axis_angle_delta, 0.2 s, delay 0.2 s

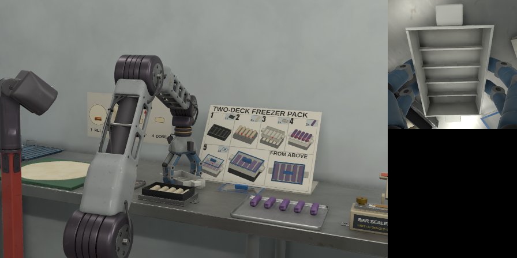R 895 52 30, 1 -1 -100, 87 -50 1, 90, tips 18 -54 147, 18 51 147, -18 51 147, -18 -54 147. Base. Camera -554 -595 432, 91 38 -14, 39 -92 3

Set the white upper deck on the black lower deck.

position: -0.5 0.0 3.0; rotation: -0.01 0.00 1.00 2.0; gripper: 7.5; thumb: 0.0 0.6 0.0; index: 0.0 -1.3 0.0; middle: 0.0 -1.3 0.0; ring: 0.0 1.6 0.0
base: 0.0 0.0 0.0
